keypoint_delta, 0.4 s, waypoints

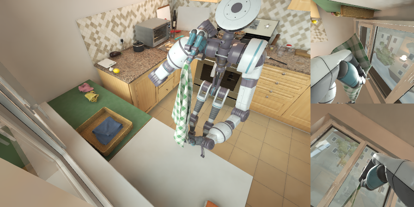R 127 284 526, -45 57 -69, -31 -82 -48, 0, tips 14 50 153, 26 60 154, 9 56 78. L 179 813 461, -31 -82 -49, 87 -4 -49, 0, tips 18 -47 153, 28 -58 153, 9 -56 79. Base. Camera 1859, -3 71 70, 100 4 0

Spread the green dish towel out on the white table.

R459526508510517511507519510t510529488i505474487m500500500 L538468465463505517458514523t505484495i500512495m500500500 B500500500
